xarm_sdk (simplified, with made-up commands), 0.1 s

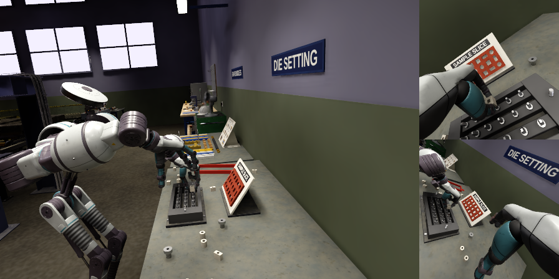R 778 -510 1182, 12 16 -98, 58 79 20, 119, tips 21 -14 152, 30 130 154, 6 130 155. L 727 -130 972, 3 1 -100, -97 -24 -3, 8, tips 21 -38 153, 24 -76 155, 9 -55 79. Base. Camera 1060 -1370 1497, -17 96 -22, 98 16 -8
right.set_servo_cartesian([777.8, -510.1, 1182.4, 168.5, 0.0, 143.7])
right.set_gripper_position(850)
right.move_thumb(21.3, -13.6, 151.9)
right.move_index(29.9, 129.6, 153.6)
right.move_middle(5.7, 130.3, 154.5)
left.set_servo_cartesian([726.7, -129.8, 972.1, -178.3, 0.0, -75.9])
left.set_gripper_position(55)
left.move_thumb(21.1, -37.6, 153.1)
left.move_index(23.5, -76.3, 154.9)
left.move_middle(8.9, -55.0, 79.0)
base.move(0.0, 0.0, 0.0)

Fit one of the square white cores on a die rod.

right.set_servo_cartesian([777.4, -509.0, 1183.2, 168.5, 0.1, 143.7])
right.move_thumb(21.2, -13.5, 151.9)
left.set_servo_cartesian([727.1, -129.0, 969.1, -178.1, -0.2, -75.9])
left.set_gripper_position(0)
left.move_thumb(22.5, -51.1, 149.8)
left.move_index(25.5, -62.8, 150.3)
left.move_middle(8.9, -55.1, 78.9)
base.move(0.0, -0.2, 0.0)
